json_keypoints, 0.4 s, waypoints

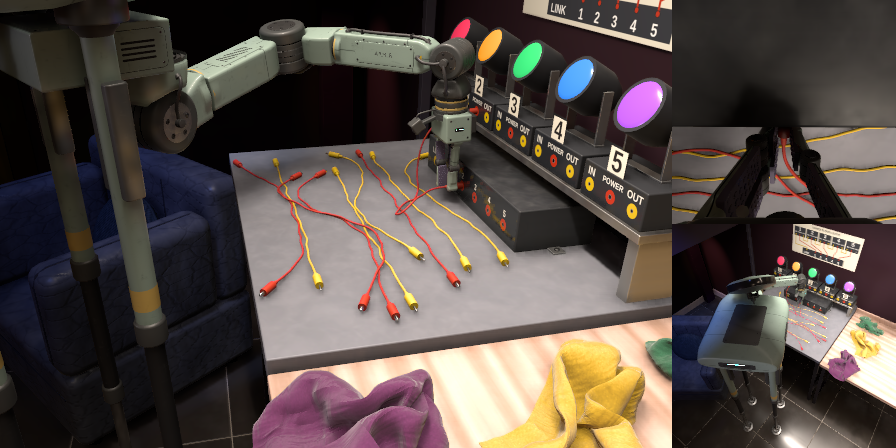R 721 -262 46, 6 -3 -100, -49 -87 0, 12. Base. Camera -224 -979 516, 60 67 -44, 75 -66 0
{"arm": {"points": [714.9, -258.4, 165.7, 729.3, -248.1, 45.9, 713.6, -276.1, 46.0]}, "base": [0.0, 0.0, 0.000]}

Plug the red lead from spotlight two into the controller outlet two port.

{"arm": {"points": [713.8, -257.6, 164.4, 728.6, -254.5, 44.9, 718.7, -272.2, 44.9]}, "base": [0.2, -0.1, 0.000]}
